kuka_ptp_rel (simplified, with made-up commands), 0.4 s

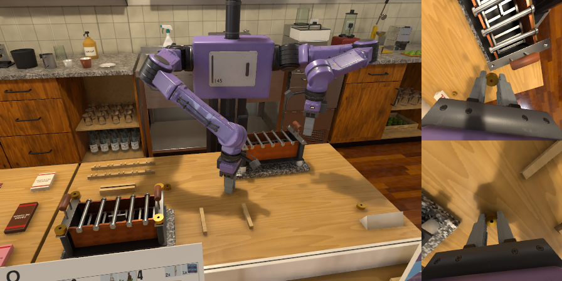R joints 98 12 56 82 84 70 -22, 510 -32 15, 0 0 -100, 92 -39 0, 23. L joints 121 73 61 131 -51 -103 152, 387 261 176, 0 0 -100, -91 42 0, 25. Torso joints 751. Base. Camera 1268 -112 636, -87 1 -49, 2 100 0

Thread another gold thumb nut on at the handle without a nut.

R: PTP_REL {A1 6.05, A2 2.14, A3 1.79, A4 4.74, A5 1.63, A6 4.18, A7 -4.30}
R: GRIP(0.0)
L: PTP_REL {A1 -1.79, A2 -0.64, A3 -1.12, A4 1.17, A5 -3.56, A6 3.04, A7 0.40}
L: GRIP(0.0)
